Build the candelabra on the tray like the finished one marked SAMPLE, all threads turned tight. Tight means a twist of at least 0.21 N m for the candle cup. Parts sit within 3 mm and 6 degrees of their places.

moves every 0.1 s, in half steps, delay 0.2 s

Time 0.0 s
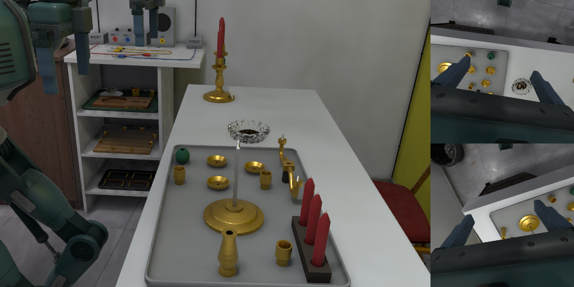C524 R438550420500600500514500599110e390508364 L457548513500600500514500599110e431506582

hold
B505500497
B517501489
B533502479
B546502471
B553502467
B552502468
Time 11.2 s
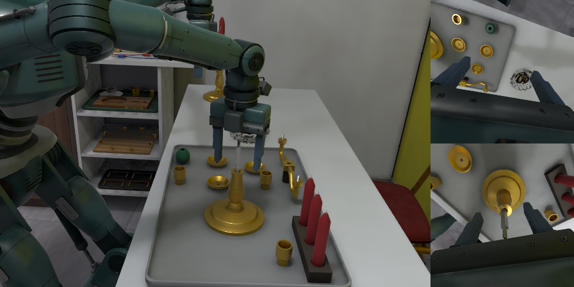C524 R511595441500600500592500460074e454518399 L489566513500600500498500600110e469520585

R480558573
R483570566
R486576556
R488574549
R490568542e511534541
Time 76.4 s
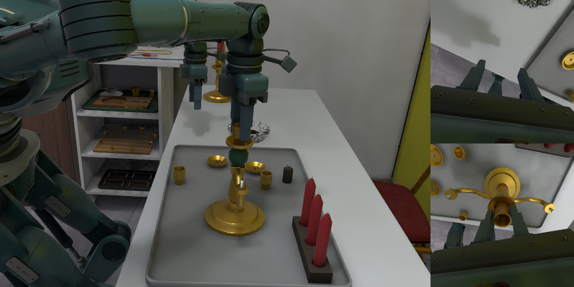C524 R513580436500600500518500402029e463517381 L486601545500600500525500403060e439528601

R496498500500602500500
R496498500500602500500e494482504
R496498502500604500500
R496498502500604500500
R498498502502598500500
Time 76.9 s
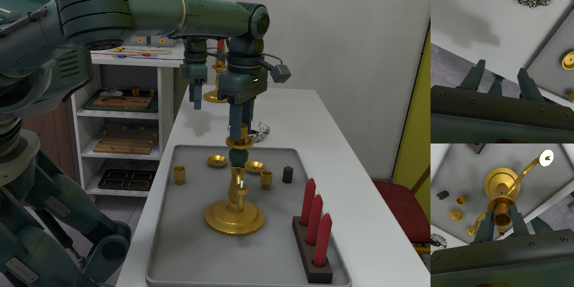C524 R513580436500600499430499428029e462513382 L486601545500600500525500403060e439528601

R498498502500564500500
R500498500500524500500
hold
hold
hold
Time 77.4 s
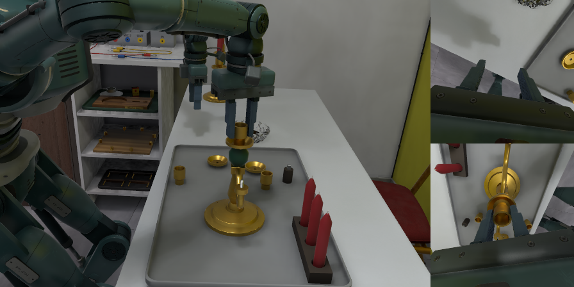C524 R513580436500600500406500466029e462512382 L486601545500600500525500403060e439528601

hold
hold
R498496498
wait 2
R498496500500546500500
R498496500500590500500e494478508
R498496500500606500490
R498498500500602500500
R498498498500564500500
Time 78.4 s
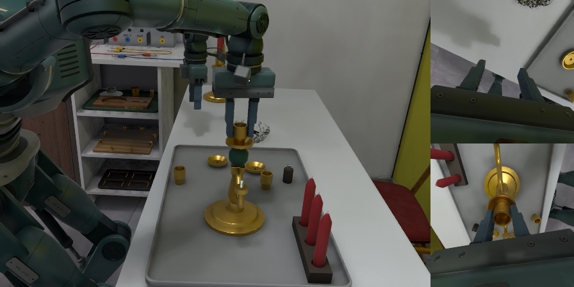C524 R513579436500600500400500497030e461510383 L486601545500600500525500403060e439528601

R498498500500526500500
R498498500500506500500
hold
hold
hold
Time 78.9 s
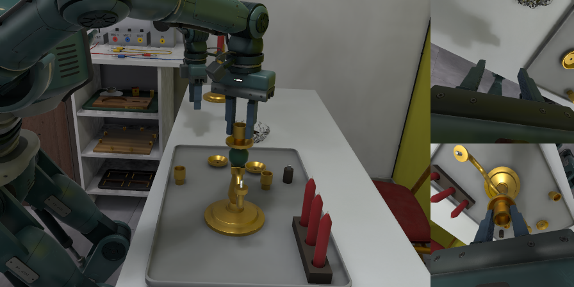C524 R513579436500600500410500544029e461508384 L486601545500600500525500403060e439528601

R498498500500500500540
R498498500500500500540
R498498500500500500540
R500500500500500500536
hold
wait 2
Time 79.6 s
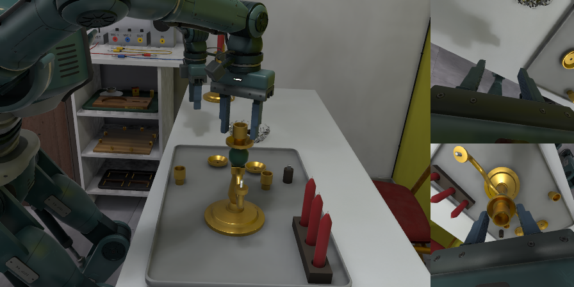C524 R513579436500600500410500544060e461507384 L486601545500600500525500403060e439528601

hold
hold
hold
R498484502
R498458502500498500500
R498450518500488500500
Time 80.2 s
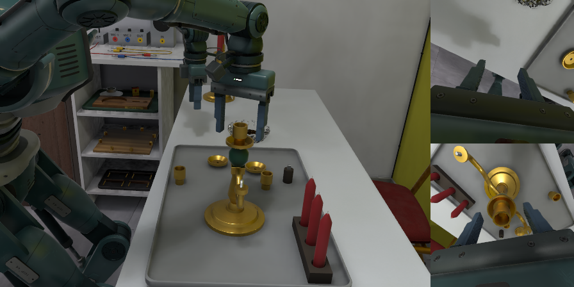C524 R513578436500600500410500544074e460507384 L486601545500600500525500403060e439528601

R493466544500476500500
R491490564500468500500
R489508570500464500500
R489520570500464500500
R489530566500464500500
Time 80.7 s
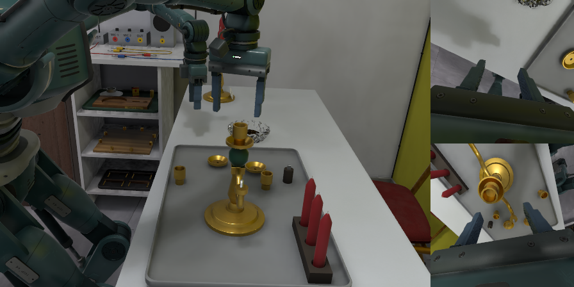C524 R511571448500600500403500523074e463504391 L486601545500600500525500403060e439528601

R491540562500464500500
R493546558500466500500
R493548556500466500500
R491550554502464500500e523518542
R491550554502464500500e521520542
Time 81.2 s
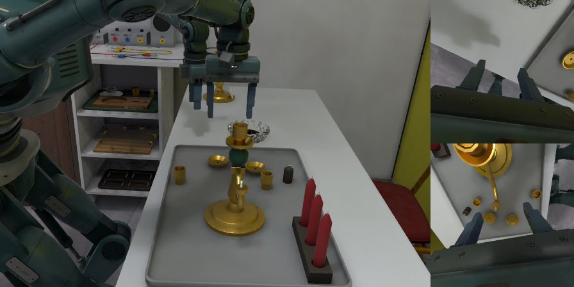C524 R509582465500600499401500490074e471509403 L486601545500600500525500403060e439528601

R493552552500466500500
R493554552500466500500
R493554552500466500500
R493554550500464498500
R493554550502464498500
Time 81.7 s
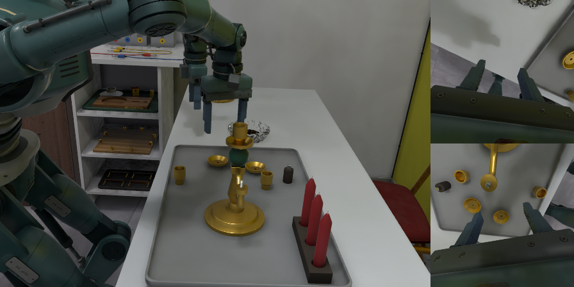C524 R506597479499600499410499457074e477516415 L486601545500600500525500403060e439528601

R493554548502466500500
R493556548500466500500
R493554546500466500500
R493552544500466500500
R496548536500464498500
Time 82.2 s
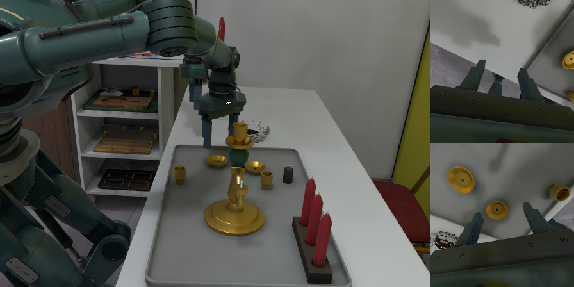C524 R504612492499600500429499430074e480527428 L486601545500600500525500403060e439528601

R496544526500464498500
R498532516500474500500
R500516508502488500500
hold
R500498500500500500500
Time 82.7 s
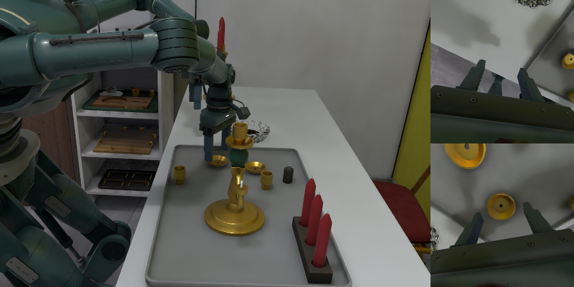C524 R504621499500600500449500414074e481535434 L486601545500600500525500403060e439528601

hold
hold
R500514500
R502528498
R502530498
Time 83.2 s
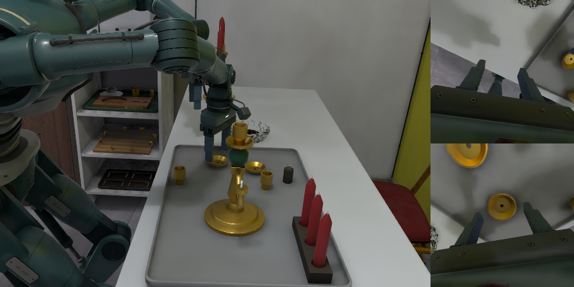C524 R504622499500600500449500414074e481536435 L486601545500600500525500403060e439528601

R502522500
R502514500
hold
hold
hold
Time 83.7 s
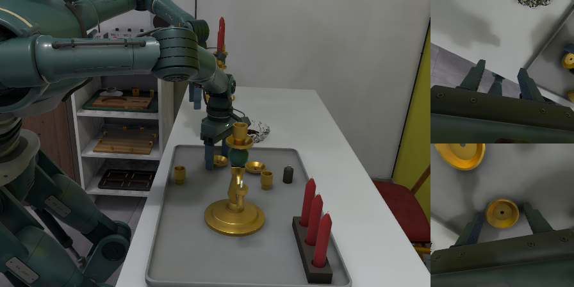C524 R504627499500600500449500414074e481539436 L486601545500600500525500403060e439528601

hold
hold
hold
hold
R500500500500500500476 L500500500500500500514
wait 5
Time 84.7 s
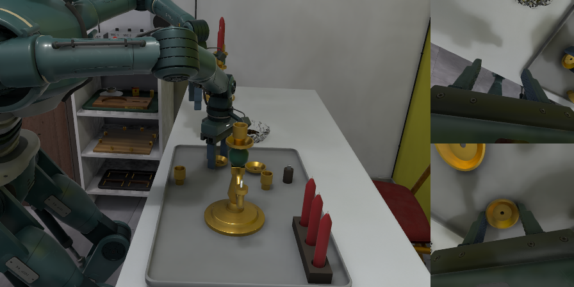C524 R504627499500600500449500414055e481539435 L486601545500600500525500403074e439528601

R500500500500500500493
hold
R500500500500500500504
hold
R498490494500494500500 L510500486
R496470480500484500500 L526500464
R492456462500476500500 L545504443
R487454446500470500500 L555510429e569492435
R483456436500466500500 L559518423
R483456428500464500500 L563522421
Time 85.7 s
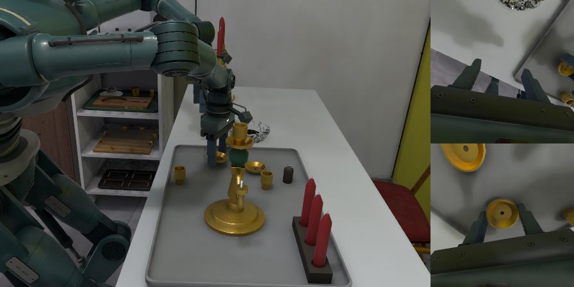C524 R503621493500600500461500408055e481532426 L493601536500600500525500403074e451527592

R483456426500464500500 L563524419
R481456426498466500500 L563526421
R481456426498466502500e477468428 L561530421
R483456426498464502500e471470426 L561534421
R483458426500464500500e467476426 L561536423
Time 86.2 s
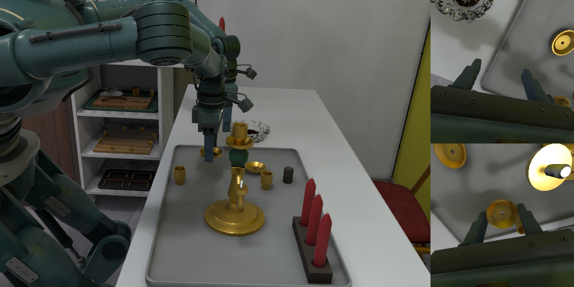C524 R498610475501600500490500400055e478525409 L508607517500600500525500403074e464530574

R481458426500466500500 L561538427
R481458424498466500500 L555538433
R483458426498464500500 L545536443
R489460424498464502500 L530526462
R495462422498466502500 L514512484
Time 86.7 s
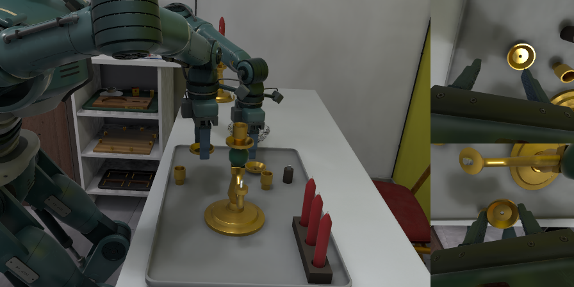C524 R493598455501600500524500403055e468519388 L524617496499600500525500403074e473541547

R501464420500466500500
R507466420500464500500e447504443
R517472418498464500500
R525476420498464500500
R533482422500464500500
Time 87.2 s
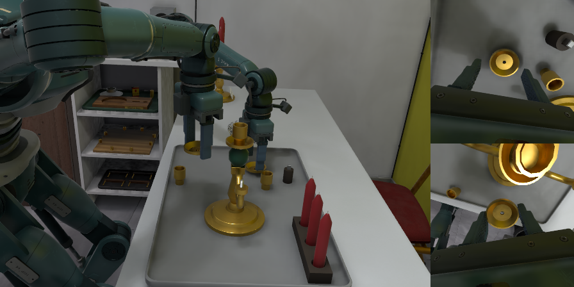C524 R493587431500600501557500418055e452520367 L528620491500600500525500403074e474545539

R539486424500466500500
R545490429498464500500
R549494433498464500500
R549496441500464500500e500502500
R543498451500464500500
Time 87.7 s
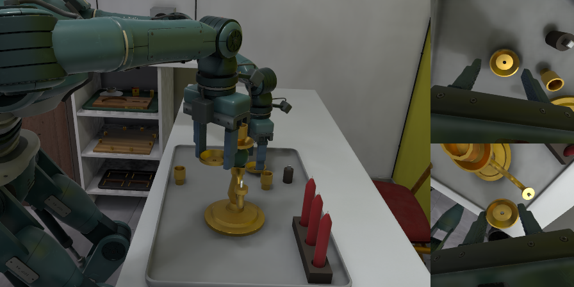C524 R502583413500600500579500438055e446524362 L528620491500600500525500403074e474545539

R530500468498472498500
R514500486
R502500498500496500500
R500500500
hold
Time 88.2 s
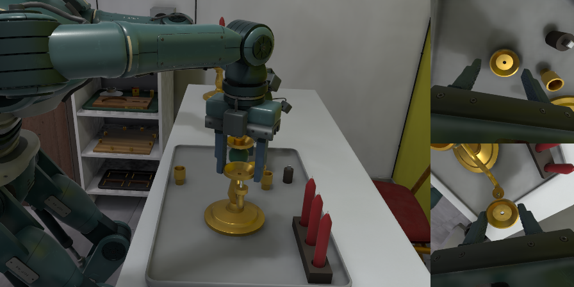C524 R511583401500600500592500461055e447524362 L528620491500600500525500403074e474545539

hold
R504506512 L504514498
R506512522 L506526496
R510516526 L506530496
R508514524 L504522498
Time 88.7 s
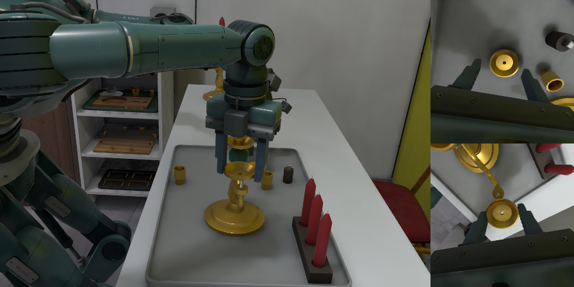C524 R511583402500600500592500461055e447524363 L529621491500600500525500403074e474546539

R504514516 L502512498
R502512506
R500514500
R500518500
R500522500
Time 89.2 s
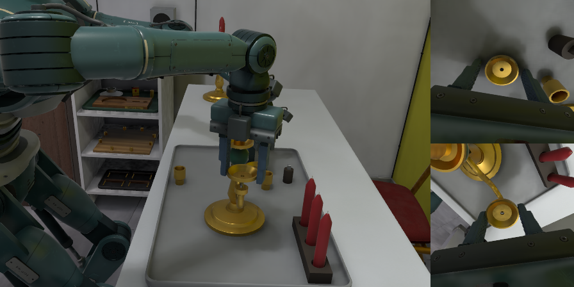C524 R513588407500600500592500461055e451525365 L529626490500600500525500403074e473550536

R500520500
R500512500
hold
hold
R500502500500500500519 L500502500500500500476
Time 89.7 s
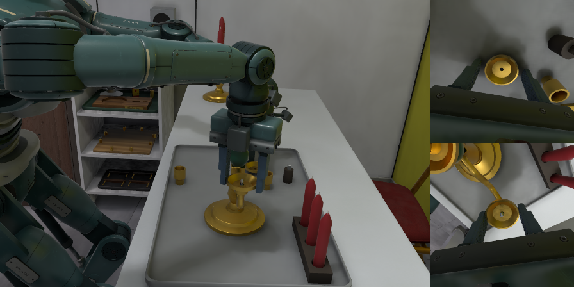C524 R513592407500600500592500461055e451526365 L529626490500600500525500403074e473550536

hold
hold
hold
hold
hold
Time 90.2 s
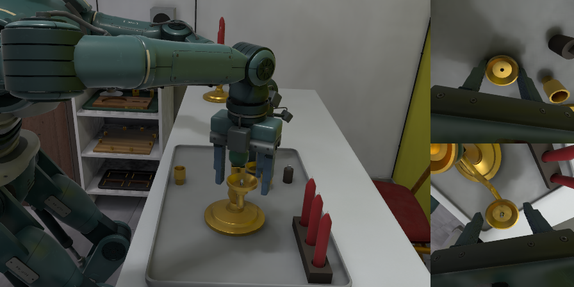C524 R513592407500600500592500461074e451526365 L529626490500600500525500403054e473550536

hold
L500500500500500500494
R500494500
R502470500500496500500
R512448504500490500500 L500494500
R542454519500482500500e530476532 L498472498
R572478531500476500500e555480557 L498446496
R590496539500472500500 L492426490
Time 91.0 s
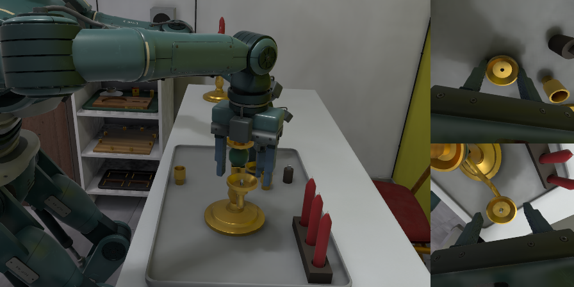C524 R515584408500600500594500466074e454523368 L529625490500600500525500403054e474548537

R592506539500472500500 L484416482
R582508533500472500500 L480412476
R566508527500474498500 L478412472
R538506516500484498500 L474412468
L470416464
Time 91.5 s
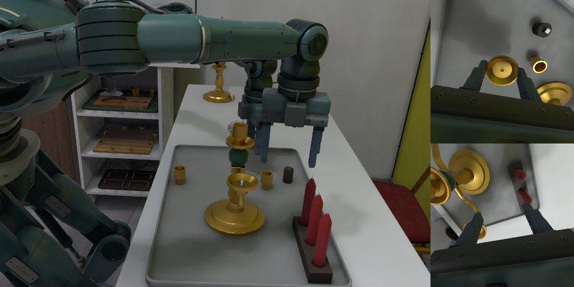C524 R536584416499600500599501488074e468524384 L526606487501600500525500403054e474537539

L467420458
L461428451
L455448443
L451468439
L453492443
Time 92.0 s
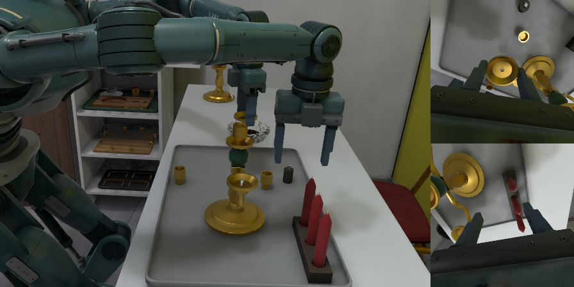C524 R540585418500600500600500495074e471525389 L516583475501600500525500403054e471523534

L461506453
L476508472
hold
hold
hold
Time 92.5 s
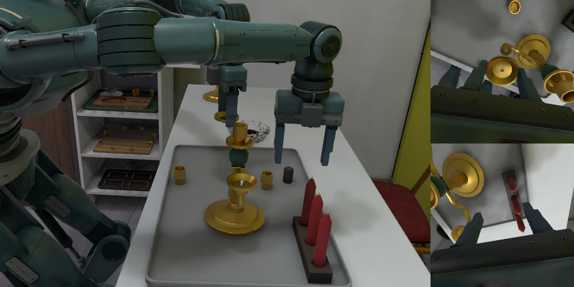C524 R540585418500600500600500495074e471525389 L507581463500600500525500403054e470522529

hold
L512508502
L524514506
L530516506
L528516506
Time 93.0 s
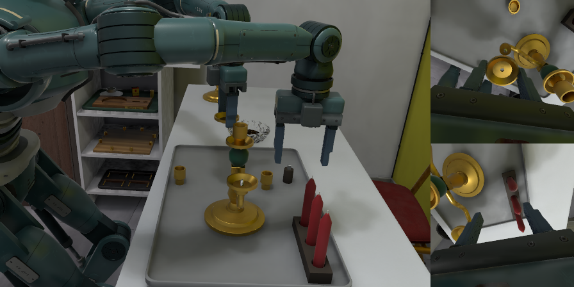C524 R540585418500600500600500495074e471525389 L508582463500600500525500403054e471524528

L516516504
L504512502
L500514500
L500518500
L500522500
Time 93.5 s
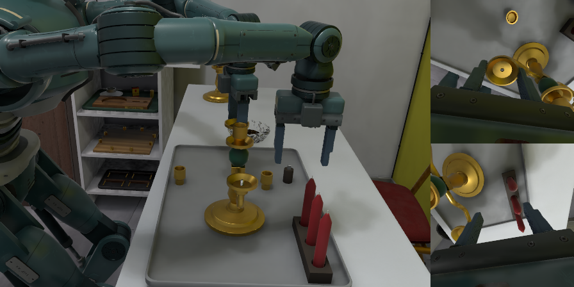C524 R540585418500600500600500495074e471525389 L513586464500600500525500403054e471526527

L500520500
hold
hold
L500502500
hold
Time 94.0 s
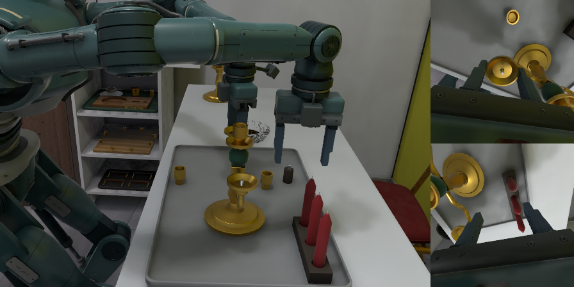C524 R540585418500600500600500495074e471525389 L513590465500600500525500403054e472528527

hold
Re498484506
Re500470514
R502498502e498464518
Re498466518
Re498468520
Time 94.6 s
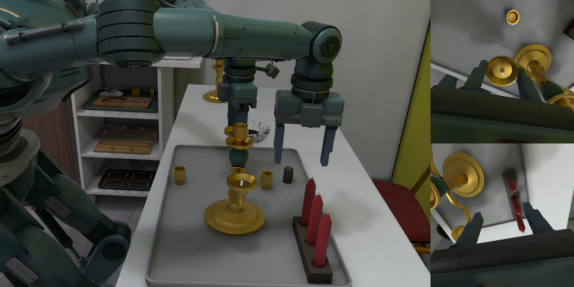C524 R540585418500600500600500495074e471520391 L513590465500600500525500403054e472528527

Re498468522
R500500502e498470524
Re498472524
R500500500500498500500
hold
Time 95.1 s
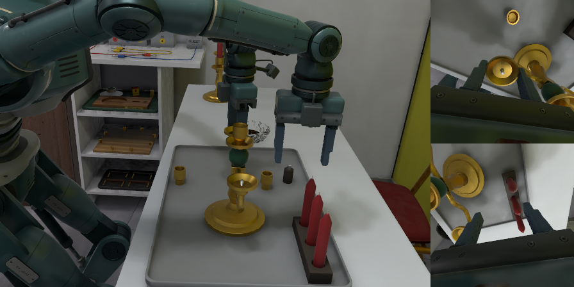C524 R540585418500600500600500495074e470513396 L513590465500600500525500403054e472528527

hold
R500502500500500500474 L500502500500500500520
hold
R500500500
hold
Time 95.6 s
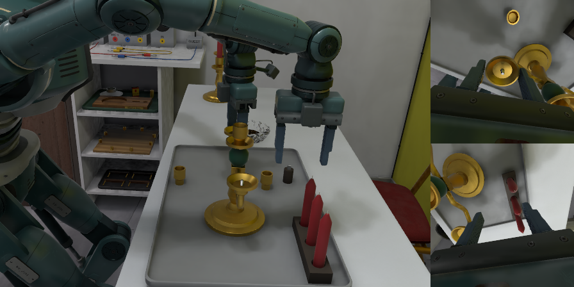C524 R540585418500600500600500496062e470511398 L513591465500600500525500403069e472529527

hold
hold
R500502506500496500500
R498508524500482500500
R493514542500468500500e508514504 L500488500
R491522552500464500500e512526500 L498464500
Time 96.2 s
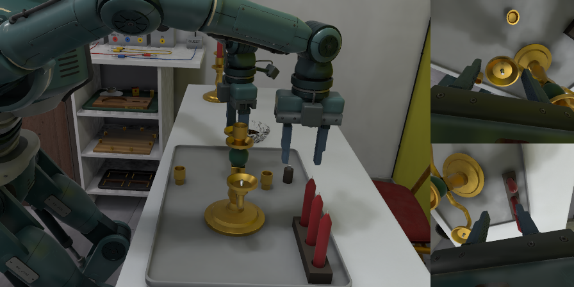C524 R540585419500600500600500499048e471512398 L513591464500600500525500403074e472529527

R491530558500464500500e514534502 L484452504
R491536562500464500500e518538508 L454468509e496462536
R491538564500466500500e518536514 L430500515e495468550
R491540564500466500500 L426534515
R493540566500464500500 L430560515
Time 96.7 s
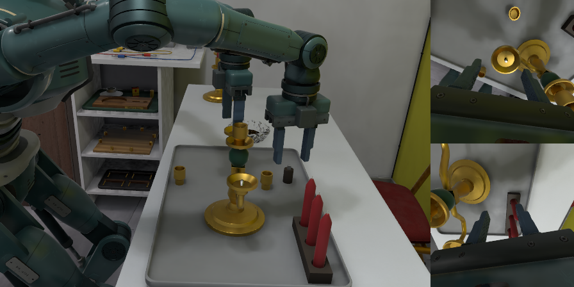C524 R539591433500600500596500529048e474518399 L508583465501600500525500403074e471523531

R493540564502464500500 L434572513
R491542564502466500500 L438576513
R491542562500466498500 L442576511
R493542562500464498500 L448572509
R491542558500464500500 L460564507
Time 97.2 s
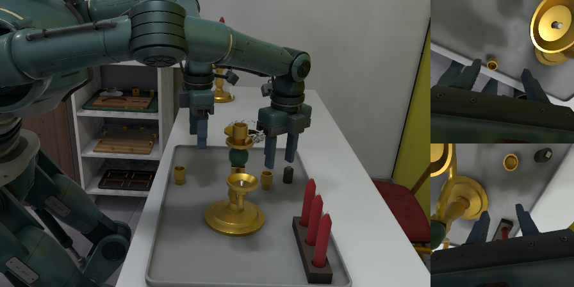C524 R536604452500600500579500561048e479527410 L488600470500600500525500403074e472525540

R493538554500466500500 L474550506
R493532546500466500500 L488526502
R496524534500470500500
R498512516500484500500 L500500500
hold
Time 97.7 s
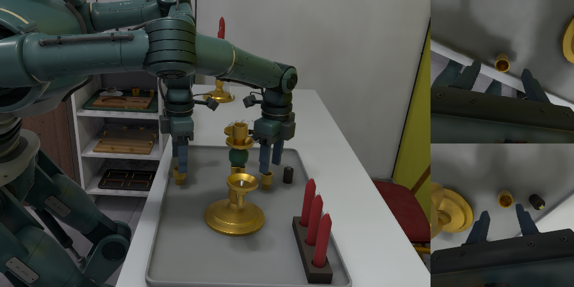C524 R534614467500600500555500584048e481534420 L480613472500600500525500403074e473529540

R500500500
hold
R500508500 L500506500498500500474
R498528500 L500526500
R498542500 L502542500
R500540500 L502540498
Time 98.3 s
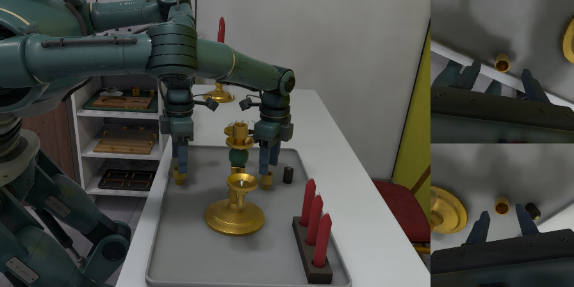C524 R534615468500600500551500586048e481535420 L480614471500600500525500403070e473530541

R500528500 L500530500
R498514500 L500514500
R500504500
hold
R500500500
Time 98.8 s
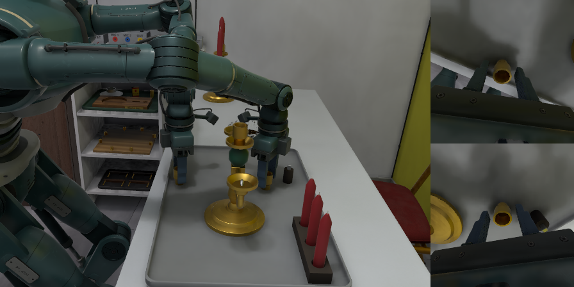C524 R534624468500600500551500586048e482540422 L480622471500600500525500403048e473535539

R500500500500500500473 L500500500500500500473
R500500500
hold
hold
hold
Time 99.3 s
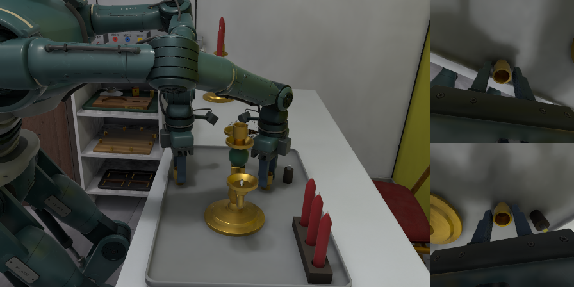C524 R534624468500600500551500586030e482540422 L480622471500600500525500403030e473535539

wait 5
R500488498500496500500
R498460496500490500500
R500430486500486500500e494454478 L500488500500496500500
R498414468500482500500e490442464 L502464500500486500500
R497410452500478500500 L508438498500478500500
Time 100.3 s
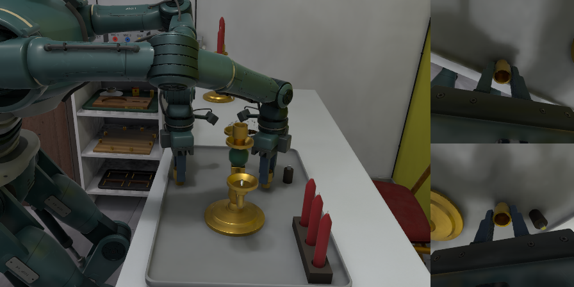C524 R534618467500600500547500588029e481535419 L480622471500600500525500403029e473534539

R497416436500478500500 L516422494502470500500
R497426422500478500500 L524416492502466500500
R497434414500478500500 L528414490500464500500
R495440410500478500500 L532414490500464500500
R489446408500478500500e467472434 L536414490500464500500
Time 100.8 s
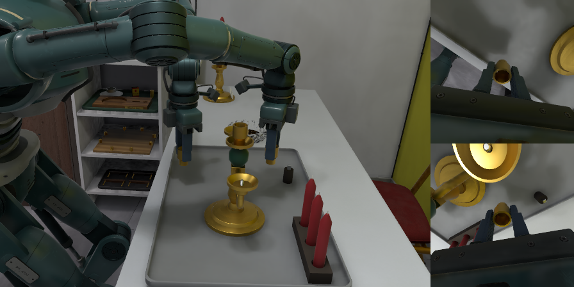C524 R533596451500600500528500596029e476523402 L484603470500600500549500413029e471524540

R483452406500478500500 L542416487500464500500
R473458406500478500500 L548422485500464500500
R465464406498478502500 L556432483500464500500
R455470407498478502500 L566450481500464500500
R447480417500478500500 L572472479500464498500
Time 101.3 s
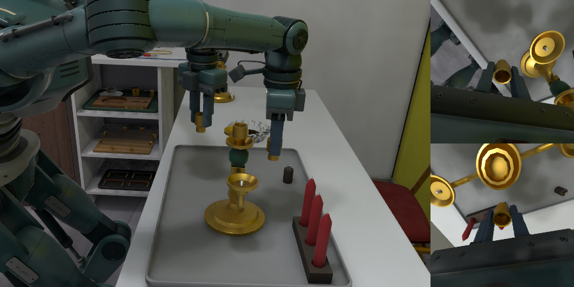C524 R528583425500600501508499600029e464518382 L496581467500600500575500434029e469516535

R447488431500478500500 L566496479500464498500
R459494451498480500500e457502457 L550508485500470498500
R478498478e478498482 L526508494500484500500
hold
R500500500500500502500
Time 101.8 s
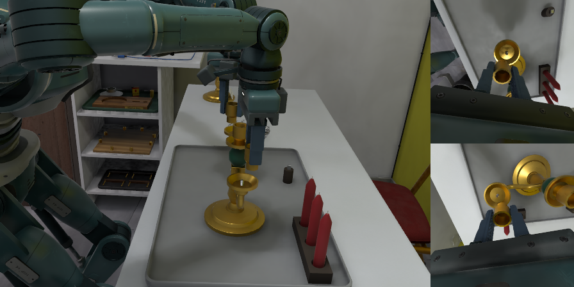C524 R516579408500600500489500599029e452519368 L511577462500600500591500459029e469519524

L500500500
hold
R498504500 L502506504
R490516498 L506518516
R486526498 L508524520
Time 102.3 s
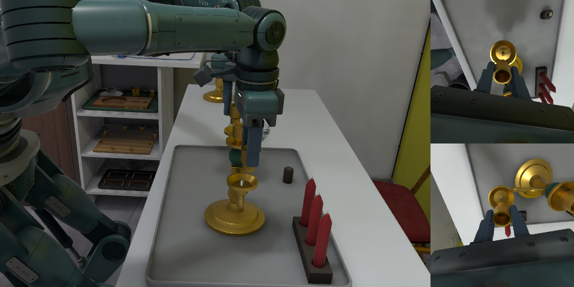C524 R515579407500600500488500599029e452519368 L512577462500600500592500461029e469520523

R490520500 L504520512
R496512500 L500514502
R500510498 L500510500
R500512500 L500510500
R500512500 L500512500
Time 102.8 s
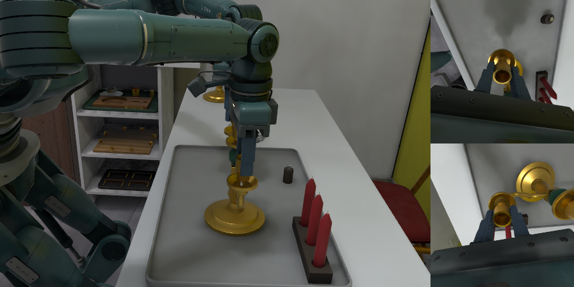C524 R513584407500600500488500599029e451521366 L513582464500600500592500461029e470522526

R502512500 L500510500
hold
R502504498
hold
hold
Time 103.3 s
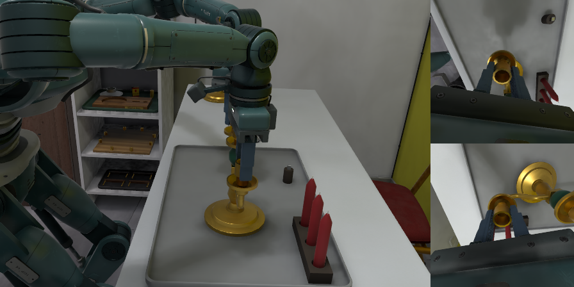C524 R513585407500600500488500599029e451521366 L513584464500600500592500461029e470523526

R502504498500546500500 L500506500500544500500
R502504498500590500500e498490502 L500506500500588500500
R502504498500606500500 L500506500500606500500
R502504500500608500500e500506498 L500506500500608500500
R502504500502608500500 L500506500500608500500
R502504500502608500500 L500506500500608500500
